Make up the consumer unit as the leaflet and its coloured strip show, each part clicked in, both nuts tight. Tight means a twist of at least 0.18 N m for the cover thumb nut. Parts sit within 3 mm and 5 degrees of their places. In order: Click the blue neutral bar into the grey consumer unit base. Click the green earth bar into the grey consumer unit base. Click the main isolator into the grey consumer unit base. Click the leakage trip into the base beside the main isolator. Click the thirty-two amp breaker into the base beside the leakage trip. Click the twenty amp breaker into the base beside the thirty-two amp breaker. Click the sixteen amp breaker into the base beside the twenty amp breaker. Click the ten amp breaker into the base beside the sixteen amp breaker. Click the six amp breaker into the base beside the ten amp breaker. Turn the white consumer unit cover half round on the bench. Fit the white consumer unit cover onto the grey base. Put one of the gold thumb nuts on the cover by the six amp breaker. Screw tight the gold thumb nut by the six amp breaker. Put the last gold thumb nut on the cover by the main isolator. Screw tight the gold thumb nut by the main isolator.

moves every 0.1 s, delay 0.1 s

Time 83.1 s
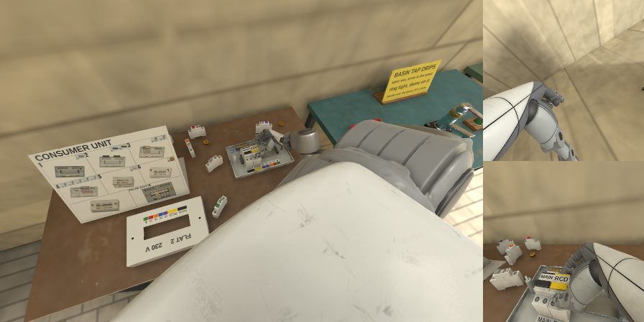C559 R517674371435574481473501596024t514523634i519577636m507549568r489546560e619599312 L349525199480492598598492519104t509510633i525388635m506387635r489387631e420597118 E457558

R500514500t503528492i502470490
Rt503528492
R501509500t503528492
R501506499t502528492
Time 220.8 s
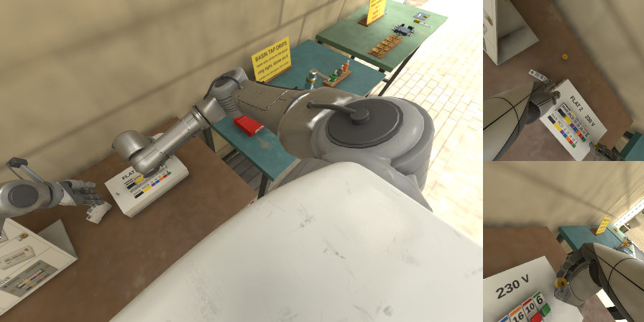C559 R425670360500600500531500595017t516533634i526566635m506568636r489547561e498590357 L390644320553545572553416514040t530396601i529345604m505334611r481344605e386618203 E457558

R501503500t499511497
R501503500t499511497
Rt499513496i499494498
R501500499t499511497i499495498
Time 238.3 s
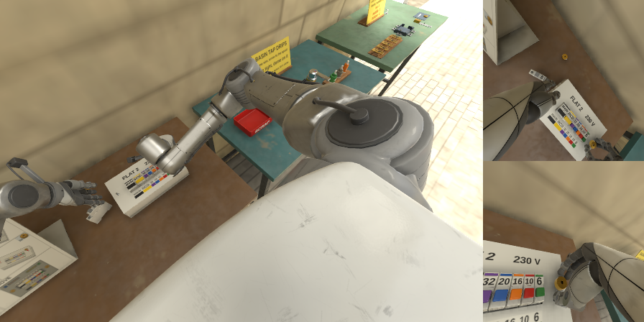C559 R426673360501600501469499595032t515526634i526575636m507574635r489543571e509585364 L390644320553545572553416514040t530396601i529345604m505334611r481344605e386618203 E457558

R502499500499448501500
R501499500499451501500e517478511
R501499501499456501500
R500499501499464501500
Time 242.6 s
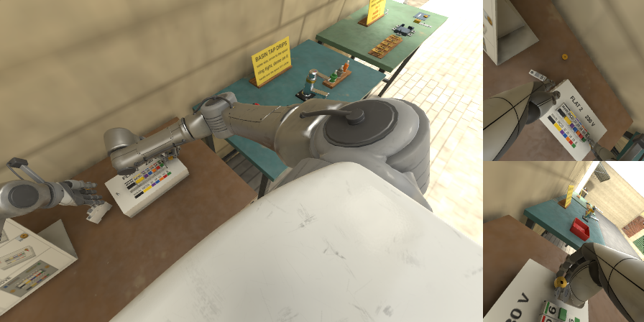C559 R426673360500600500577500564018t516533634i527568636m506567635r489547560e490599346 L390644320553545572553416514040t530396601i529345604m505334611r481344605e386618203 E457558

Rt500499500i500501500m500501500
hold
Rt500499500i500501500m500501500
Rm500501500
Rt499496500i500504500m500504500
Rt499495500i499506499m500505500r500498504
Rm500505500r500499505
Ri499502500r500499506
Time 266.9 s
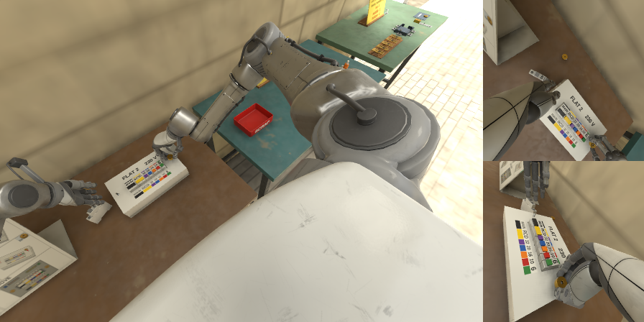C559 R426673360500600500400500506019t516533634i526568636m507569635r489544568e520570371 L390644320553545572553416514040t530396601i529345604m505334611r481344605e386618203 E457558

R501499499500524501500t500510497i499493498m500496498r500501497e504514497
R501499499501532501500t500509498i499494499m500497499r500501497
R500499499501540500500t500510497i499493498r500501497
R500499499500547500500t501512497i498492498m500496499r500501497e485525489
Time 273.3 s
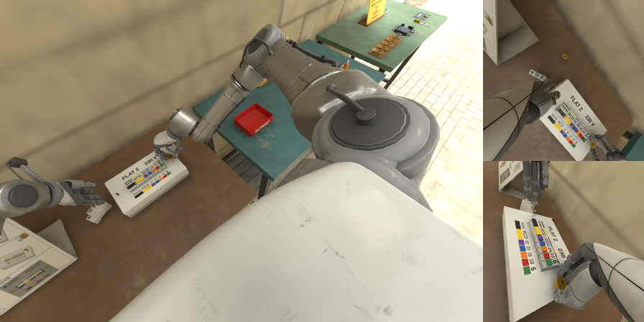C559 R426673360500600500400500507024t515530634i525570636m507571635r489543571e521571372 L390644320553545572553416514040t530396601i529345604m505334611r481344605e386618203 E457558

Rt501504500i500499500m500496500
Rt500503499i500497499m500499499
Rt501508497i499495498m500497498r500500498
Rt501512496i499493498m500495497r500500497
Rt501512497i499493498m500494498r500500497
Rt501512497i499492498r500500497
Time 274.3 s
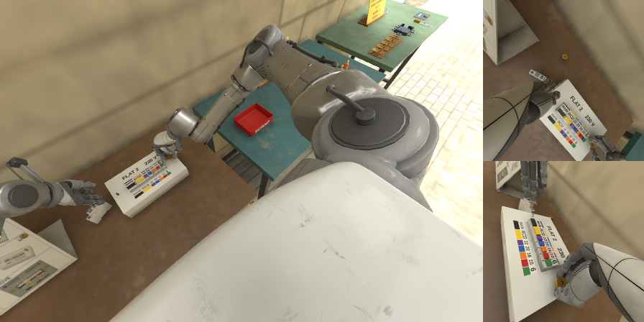C559 R426673360500600500401500511017t516534634i526567635m506567635r489544565e521572371 L390644320553545572553416514040t530396601i529345604m505334611r481344605e386618203 E457558

R501499499501527500500t501512496r500501497
R501500499500536500500t500511497m500496498r500501497e498521493
R500500499500544500500t500512496i498492497m500495498
R500499499501550500500t500514496i498491497r500501499e480526486
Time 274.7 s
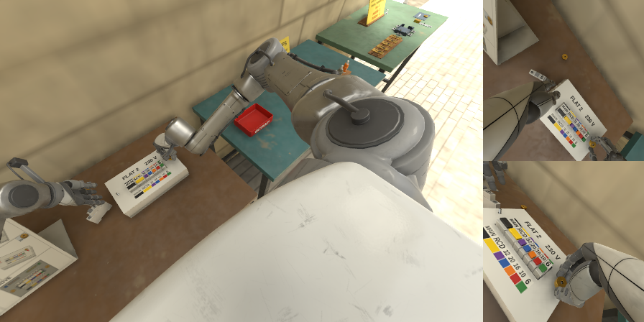C559 R426674360500600499416500554017t516534634i526567636m506567635r489545561e522578370 L390644320553545572553416514040t530396601i529345604m505334611r481344605e386618203 E457558

R500499499501552500500t500514495r500501499
R500500499501552500500t500514496e468526480
R500499499501551499500t500514496
R500499499501551499500t500514496e463524473
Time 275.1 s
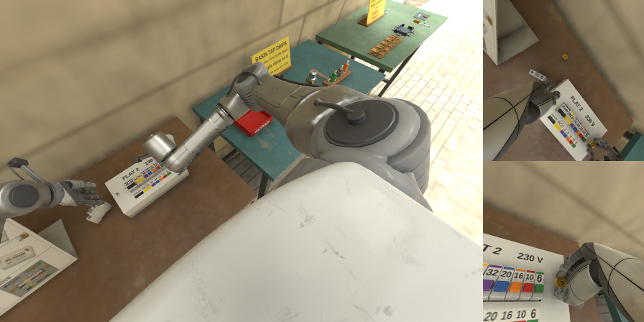C559 R426674360499600500477500597017t516534634i526567635m506567635r489546560e513590363 L390644320553545572553416514040t530396601i529345604m505334611r481344605e386618203 E457558

R500499499500552499500t500514495
R500499499500549499500t500514495e465519471
R500499499501543499500t500514496
R501499499501536499500t500514496
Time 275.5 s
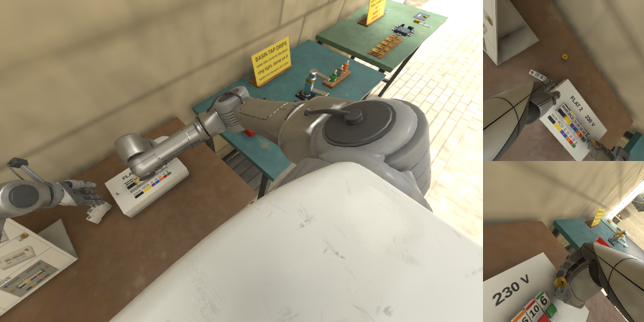C559 R426674360499600500549501587017t516534634i526567635m506567635r489546560e499599351 L390644320553545572553416514040t530396601i529345604m505334611r481344605e386618203 E457558

R501499499500527499500t500514496
R501499499500517500500t500513497i498493498m501497499e486500490
R501499499500508500500t499511497
Rt499509497i499494498m500498499
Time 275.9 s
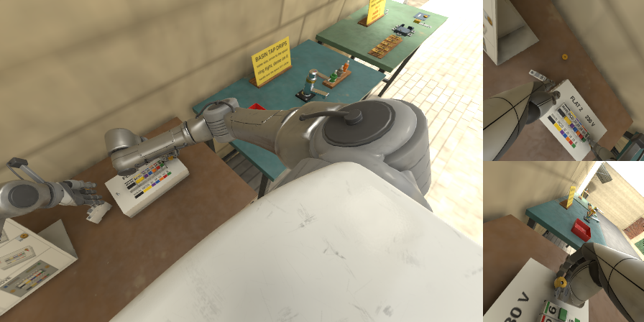C559 R426674360500600500577500564017t516534634i526567635m507567635r489546560e491602344 L390644320553545572553416514040t530396601i529345604m505334611r481344605e386618203 E457558

Rt499510497i499493498m500497499
Rt499512497i498492498
Rt500507498i499495499m500498499
Rt500501500i500499500m500499500
Rt500499500i500500499m500501500
Rt500499500i500501500
Rt500499500m500501500
Rt500499500i499501500m500501500
Rt499496500i499504500m500505500
Rt499495500i499507499m500506500r500498504
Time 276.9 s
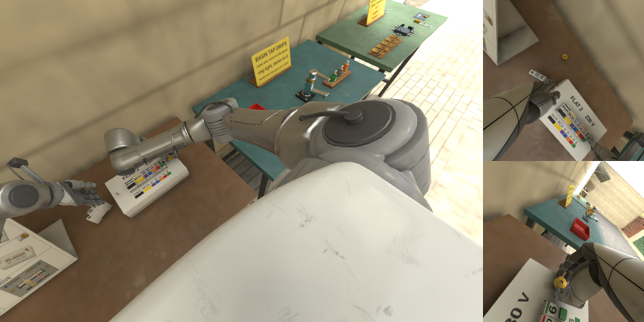C559 R426674360500600500577500564021t515532634i527570636m507569635r489546560e491602344 L390644320553545572553416514040t530396601i529345604m505334611r481344605e386618203 E457558

Rr500499506
Ri500502500r500500507
R501500499500497500500r500499506
R501500500500490500500r500499505
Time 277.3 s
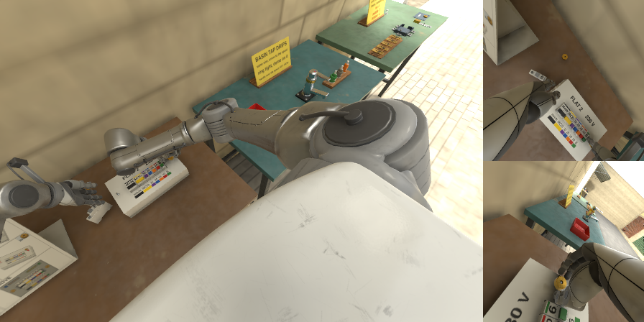C559 R426674360500600500577500564032t515527634i526576635m507575635r489545567e491602344 L390644320553545572553416514040t530396601i529345604m505334611r481344605e386618203 E457558

R501499500501482500500i500499500r500499503
R502499500500473501500
R502499500500465501500e522489522
R502499500500457500500
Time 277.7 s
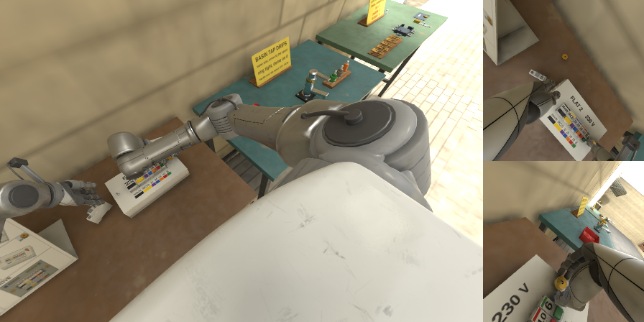C559 R426674360500600500557500582032t515527634i526575635m507575635r489544571e496601348 L390644320553545572553416514040t530396601i529345604m505334611r481344605e386618203 E457558

R502498500500451500500e530479529
R502498500499449500500
R502498500499449501500e534475526
R502499500499449501500
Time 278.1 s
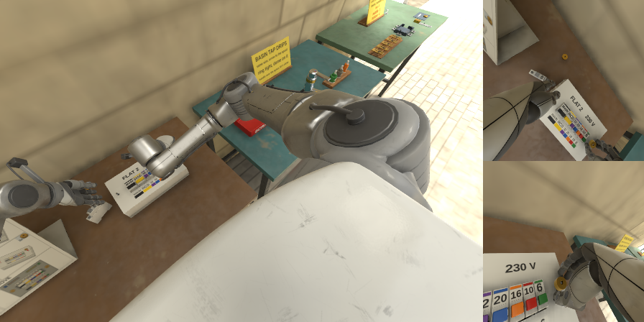C559 R426673360501600501481500598032t515527634i526575635m507575635r489544571e511590362 L390644320553545572553416514040t530396601i529345604m505334611r481344605e386618203 E457558

R502499500499449501500e530473520
R502499500499449501500
R501499500499452501500e519475513
R501499501499457501500
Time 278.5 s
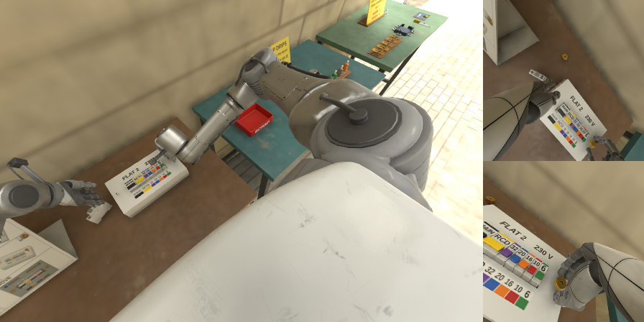C559 R426673360501600501424500565032t515527634i526575635m507575635r489544571e520582368 L390644320553545572553416514040t530396601i529345604m505334611r481344605e386618203 E457558

R501499501499465501500
R501500501499474501500
R500500500499483500500
R500499501499492500500
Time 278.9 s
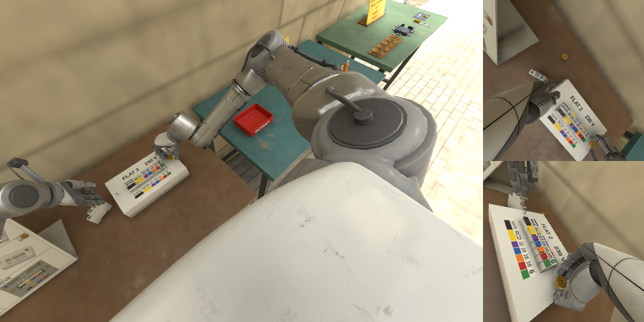C559 R426674360500600501401500514032t515527634i526575635m507575635r489544571e522573371 L390645320553545572553416514040t530396601i529345604m505334611r481344605e386618203 E457558

hold
hold
Rt500501500i500499500m500499500
R500499499t501504500i500496500m500496500
Rt501505500i500495500m500495500
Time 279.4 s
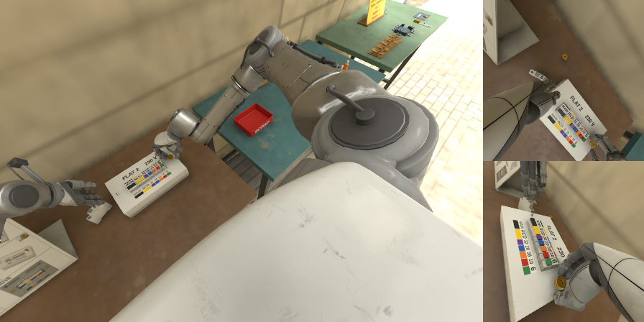C559 R426674360500600500400500510031t515527634i526574635m507575635r489544571e521572371 L390644320553545572553416514040t530396601i529345604m505334611r481344605e386618203 E457558

Ri500495500m500495500
Rt501504500i500495500m500495500
Ri500499500m500496500
R501500499t500501499i499498499m500499499
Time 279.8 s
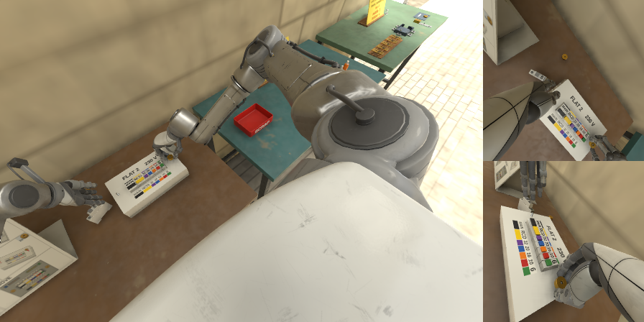C559 R426674360500600500400500510020t516533634i526569636m507569636r489544571e521572371 L390645320553545572553416514040t530396601i529345604m505334611r481344605e386618203 E457558

Rt500507498i499495498m500497498r500500498
Rt501509497i499494498m500496498r500500497
Rt500509498r500500497
Rt500509498i499494499m500495499r500500497
R501499499500506500500t500509498r500500497
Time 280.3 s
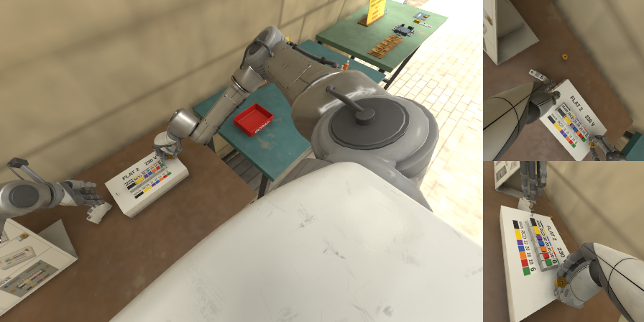C559 R426674360500600500400500510018t516534634i526569635m507568635r489544568e521572371 L390645320553545572553416514040t530396601i529345604m505334611r481344605e386618203 E457558

R501499499500514500500t500509497m500495498r500500497
R501499498500523500500t500510497r500501497e502513497
R501500498500531500500t500511497i499493498m499494498r500501497
R500500498500540500500t500512496i499492497m499493497r500501497e493524491
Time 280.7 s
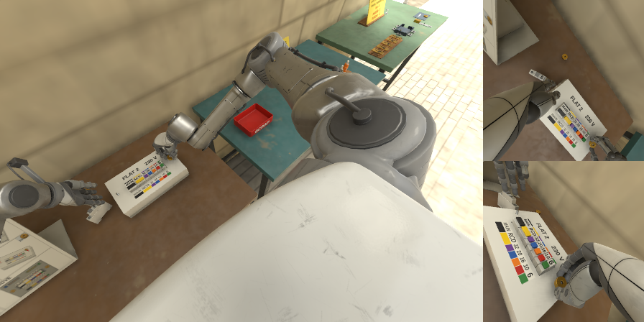C559 R426674360500600500406500535018t516534634i526569636m507568635r489544564e523575371 L390644320553545572553416514040t530396601i529345604m505334611r481344605e386618203 E457558

R500499498501547500500t500513496e484525488
R500499498501550500500t500513496m500495498r500501498
R500499498501550500500t500513496i498493498e471526481
R499499498501551499500t500513496r500501499
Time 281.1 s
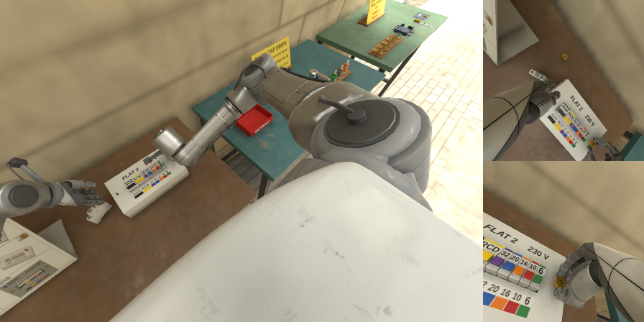C559 R426674360499600499459500591017t516534634i526568635m506566634r489546560e515589364 L390644320553545572553416514040t530396601i529345604m505334611r481344605e386618203 E457558

R498500497500552499500t500513496m500497499e463525474
R499500498501551499500t500514496
R501500499501551499500t500513496m500495498e465521471
R501500499501546499500t500513496
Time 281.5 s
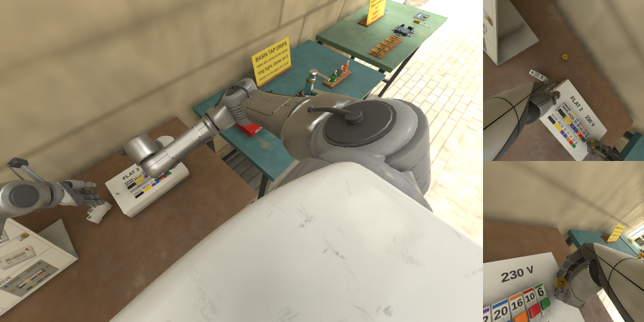C559 R426674360499600499524501597018t516534634i526568635m506568635r489546560e505597356 L390645320553545572553416514040t530396601i529345604m505334611r481344605e386618203 E457558

R500500499500540499500t500514496
R501500499500531499500t500513496m500493497
R502500498500522499500t500513496
R503499498501513499500t500512496
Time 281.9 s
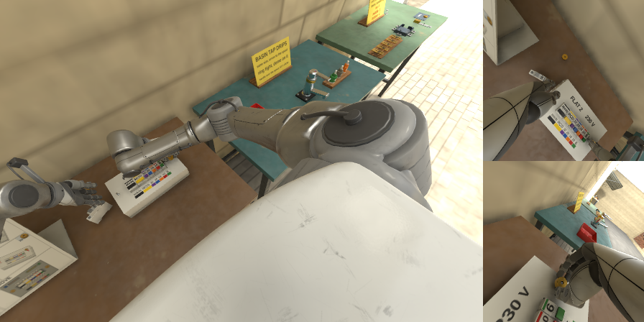C559 R426674360500600499570501571017t516535633i526567635m507568635r489546560e494603345 L391644320553545572553416514040t530396601i529345604m505334611r481344605e386618203 E457558

Rt500512496
R502500498500501500500t500513496
Rt500513497i498495499
R502499499t500512497
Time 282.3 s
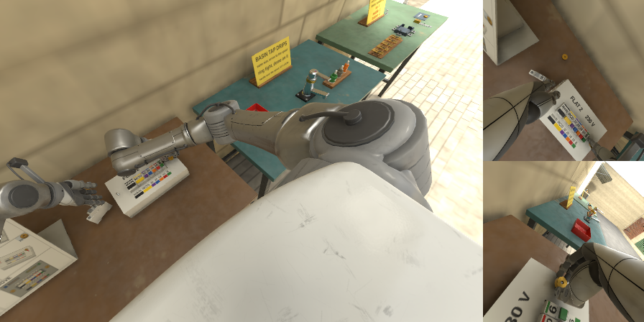C559 R426674360500600500576500565017t516535633i526567635m507568635r489546560e492604343 L391644320553545572553416514040t530396601i529345604m505334611r481344605e386618203 E457558

Rt500512496
Rt500512496
Rt500513496
Rt500512496
Rt500506498i499498499m500497499
Rt500499500i500501500m500501500
hold
Rm500501500
Rt500499500i499500500m500501500
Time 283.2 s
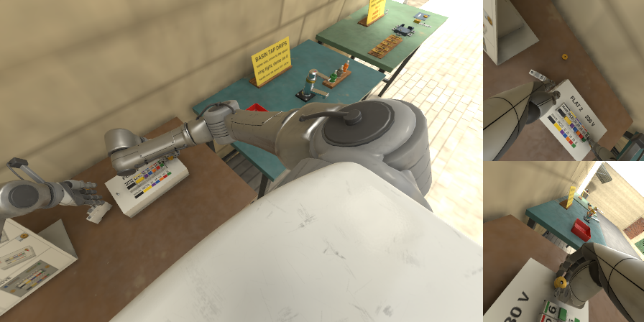C559 R426674360500600500576500565020t516533634i527569635m507569635r489546560e492603343 L390644320553545572553416514040t530396601i529345604m505334611r481344605e386618203 E457558

Ri500501500m500502500
Rt499495500i500505500m500505500r500499501
Rt499495500i499507499r500498505
Ri499505500r500498508
Ri499501500r500498507
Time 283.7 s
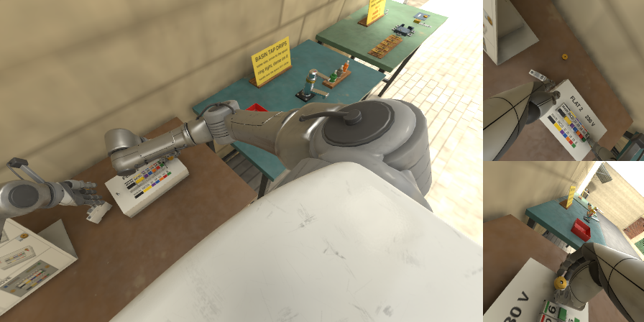C559 R426674360500600500576500565031t515528634i526575635m507574635r489544563e492604343 L390644320553545572553416514040t530396601i529345604m505334611r481344605e386618203 E457558

R501499500500495500500r500499505
R501500500500488500500i500499500r500500503
R502499499500480500500r500500502
R502498499500472501500
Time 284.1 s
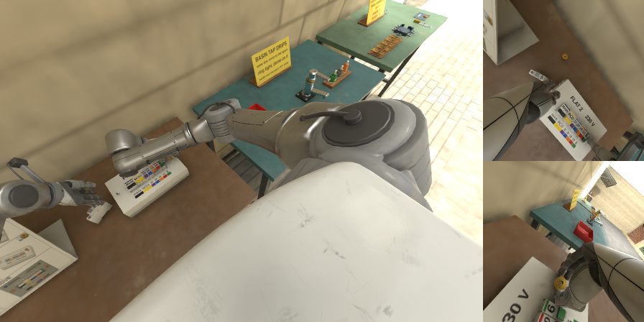C559 R426674360500600500570500572031t515527634i525575635m507574635r489543570e493603345 L390644320553545572553416514040t530396601i529345604m505334611r481344605e386618203 E457558

R502498500500467501500r500500501e521489521
R502499500500466500500
R501500499500470500500
R501501499500477500500
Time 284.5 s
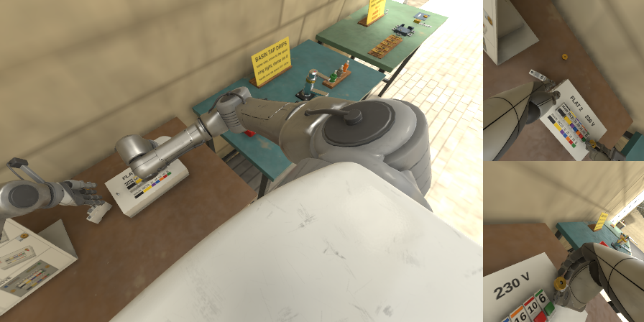C559 R426673360500600500530500595031t515527634i526575635m507574635r489543571e501599353 L390644320553545572553416514040t530396601i529345604m505334611r481344605e386618203 E457558

R501500500500486501500e508492509
hold
hold
R501500499t500499500
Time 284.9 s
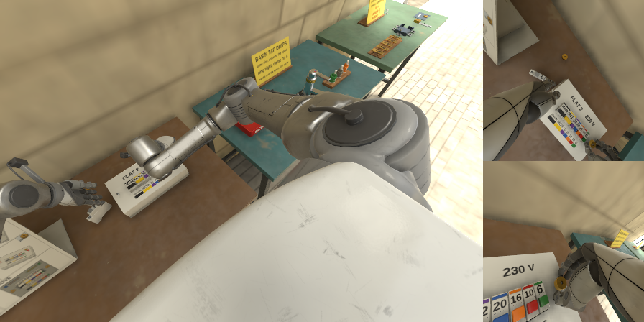C559 R426674360500600501507499600031t515527634i526575635m507574635r489543571e506596357 L390644320553545572553416514040t530396601i529345604m505334611r481344605e386618203 E457558

Rt500502500i500497500m500497500
Rt501506500i500493500m500493500
Rt501509500i500490500m500490500
Rt501509501i500495500m500495500
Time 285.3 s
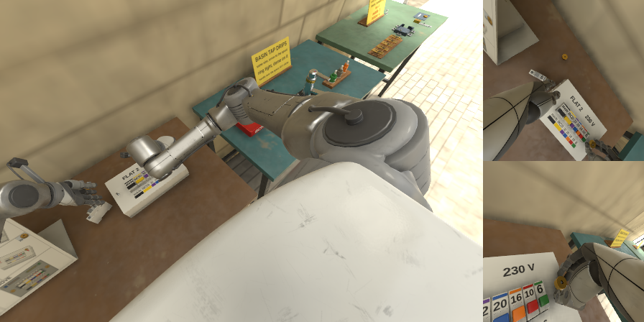C559 R426674360500600500508500600023t515531634i526570636m507569635r489543571e506597357 L390644320553545572553416514040t530396601i529345604m505334611r481344605e386618203 E457558

Rt500499501i500501500m500501500
Rt501511496i498492497m499494497r500500498
Rt502525490i497484495m499486494r500500497
Rt504533485i497480493m499482492r500500497
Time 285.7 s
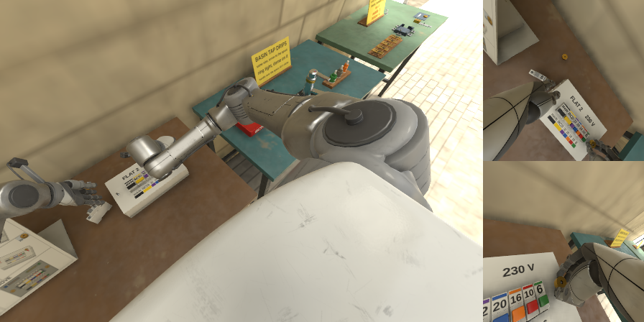C559 R426674360500600500508500600016t516535634i525568636m506566635r489543569e506597356 L390644320553545572553416514040t530396601i529345604m505334611r481344605e386618203 E457558

R501499499t503532485r500500497
Rt503533485i497479493m500483493r500500497
Rt503533485i496479492r500500497
Rt503533485m499483492r500500497
Rt503533485r500501497
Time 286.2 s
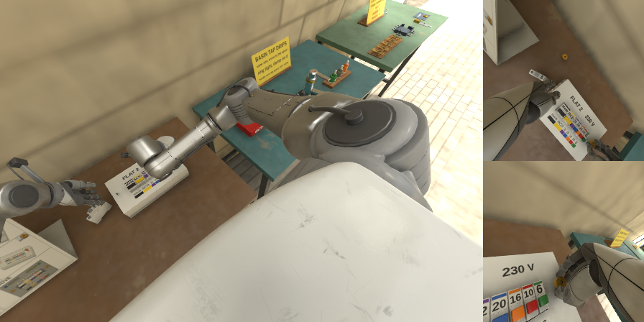C559 R426674360500600500508500600015t516535634i526567636m508565635r489543566e506597357 L390644320553545572553416514040t530396601i529345604m505334611r481344605e386618203 E457558

Rt503533485r500501497
R501499499500501500500t502526490i498483494m499488494r500501497
R501499499500504500500t502527489m500487494r500501498
R501499499499507500500t503530487i497481493m500486493r500501499
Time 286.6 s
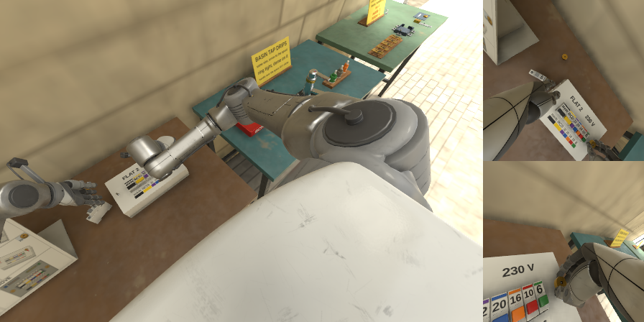C559 R426674360500600501508500600015t516535634i526568636m506565635r489545562e506597356 L390644320553545572553416514040t530396601i529345604m505334611r481344605e386618203 E457558

R501499499499510500500t503534485i496480492m499484492r500502499
R500499499500513500500t503534485
R500499499500516500500t503534484
R500499499500518500500t503533485
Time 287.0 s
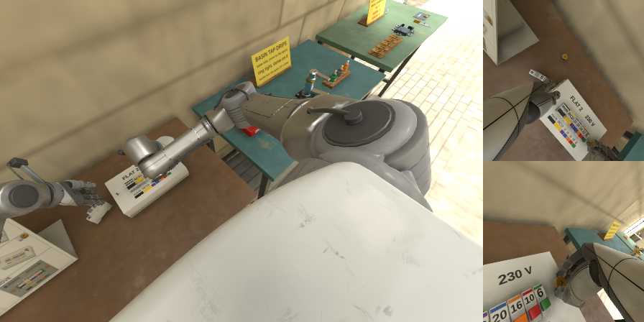C559 R426674360500600500525500597015t516535634i526567636m505565635r489547560e502600353 L390644320553545572553416514040t530396601i529345604m505334611r481344605e386618203 E457558

R500499499500518500500t503534485m501485493
R500499499500518500500t503533485e486503490
R499499500500518500500t503533485i496479492m501488495
R499499500501518500500t502533485m500489495
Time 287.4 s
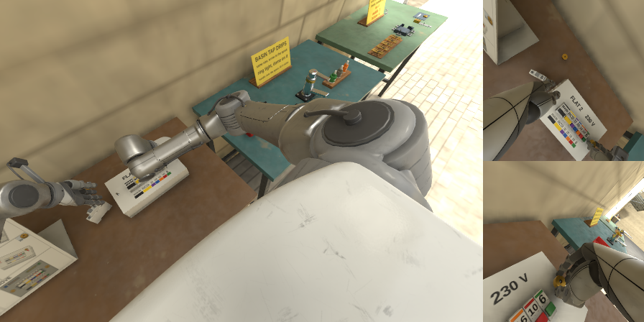C559 R426674359500600500546501589013t516535633i527567636m506562634r489547560e499602350 L390644320553545572553416514040t530396601i529345604m505334611r481344605e386618203 E457558

R499499501501518500500t502532486
R499499501500517500500t502531486i494480492
R499499502500515500500t502530487m500491495
R499499502500512500500t502529488i494481493m500491496
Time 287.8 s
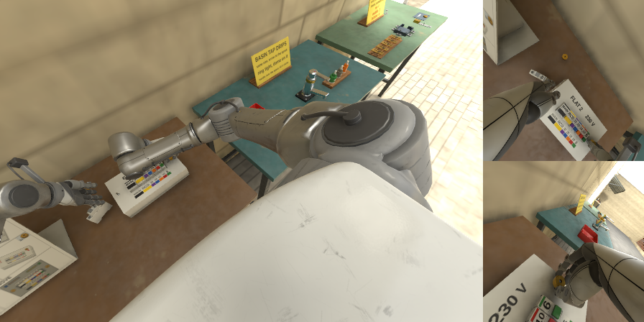C559 R426674359500600500569500573013t516535633i529567636m507562634r489547560e493604344 L390644320553545572553416514040t530396601i529345604m505334611r481344605e386618203 E457558

R499499502500510500500t502528488m499492496
Rt502528488
R500499502501503500500t502528488
Rt502528488
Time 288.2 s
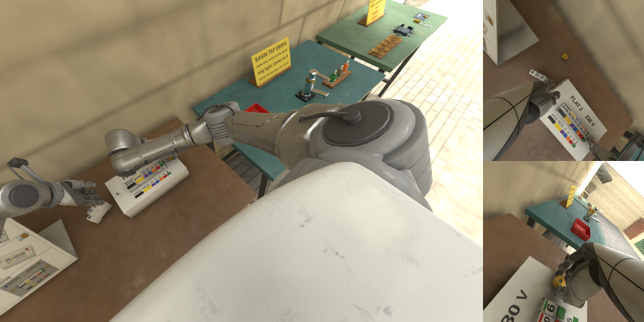C559 R426674359501600499576500565014t516535633i528567636m506563634r489547560e492604343 L390644320553545572553416514040t530396601i529345604m505334611r481344605e386618203 E457558

Rt502529488
R501499500500500500500t502529488
Rt502529488
Rt502529488i494480492
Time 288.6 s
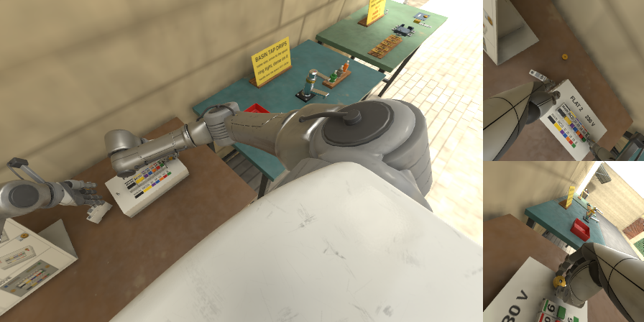C559 R426674359501600500576499565014t516535633i528568636m506563634r489547560e492604343 L390644320553545572553416514040t530396601i529345604m505334611r481344605e386618203 E457558

Rt502529488
Rt502529488
Rt501517494i498488496m501495498
Rt500502500i501499500m500499500
Rt500499500i501500500m500501500
Ri500501500
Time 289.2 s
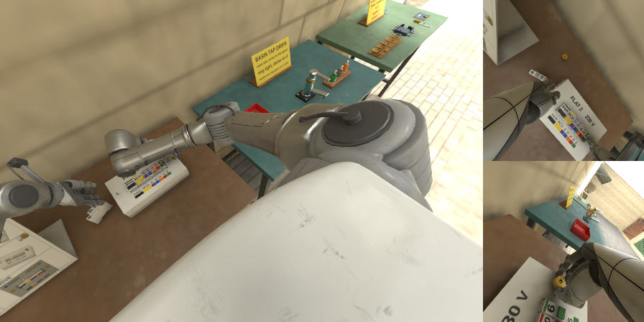C559 R426674359501600500576499565017t516533634i528569636m506564635r489547560e492604343 L390644320553545572553416514040t530396601i529345604m505334611r481344605e386618203 E457558

Ri499501500m500501500
Rt500500499i499501500m500501500
Rt499497500i499504500m500505500
Rt499493500i499507499m500511500r500498505
Ri499505499m501510500r500497507
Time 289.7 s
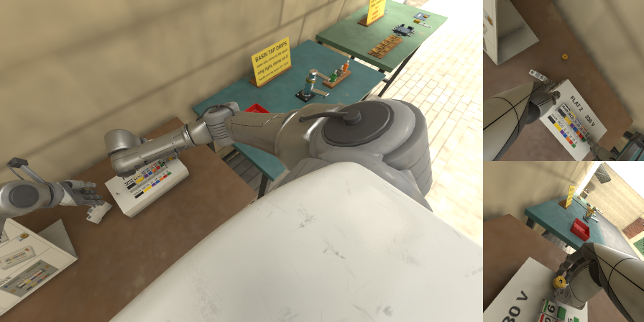C559 R426674359501600500576499565021t515531634i527571636m506566635r489547560e492604343 L390644320553545572553416514040t530396601i529345604m505334611r481344605e386618203 E457558

Rt500497500i499502499m501505500r500497507
Ri500499500m501500501r500499506
Ri500499500
R501500500500498500500
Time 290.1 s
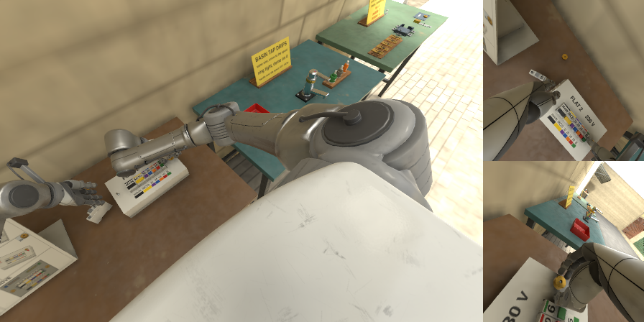C559 R426674359501600500576499565033t515526634i526576635m507575635r489543568e492604343 L390644320553545572553416514040t530396601i529345604m505334611r481344605e386618203 E457558

R501500500500493501500r500500501
R501499501500486501500r500500501
R501498501500479500500
R501498500500475500500
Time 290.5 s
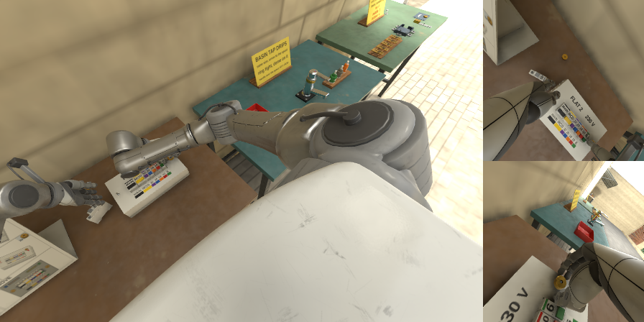C559 R426674360500600500569500573032t515526634i526575635m507574636r489543571e494604344 L390644320553545572553416514040t530396601i529345604m505334611r481344605e386618203 E457558

R501498500500474501500e516490517
R502499500500476501500
R502500500499481500500
R502501499499488500500
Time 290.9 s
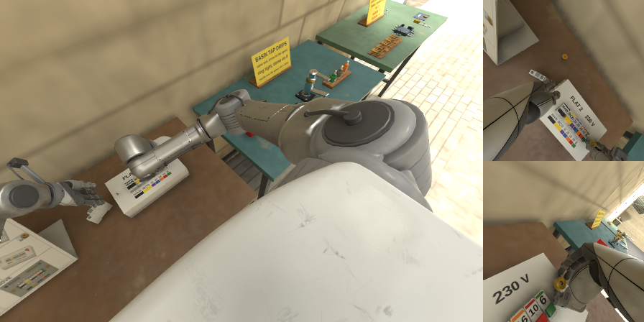C559 R426674360500600500537500593032t515526634i526575635m507574636r489544571e501601351 L390645320553545572553416514040t530396601i529345604m505334611r481344605e386618203 E457558

hold
R501500500500499500500
hold
hold
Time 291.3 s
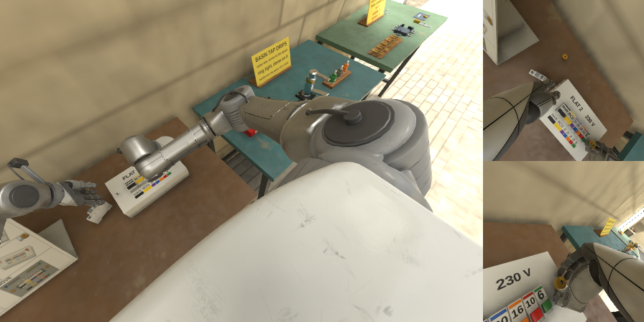C559 R426674360500600500526500597032t515526634i526575635m507574636r489544571e503600353 L390645320553545572553416514040t530396601i529345604m505334611r481344605e386618203 E457558

Rt500502501i500497500m500496500
Rt501505501i500494500m500493500
Rt501508500i500491500
Rt501507500i500495500m500494500
Rt501505500i499500500m500495500
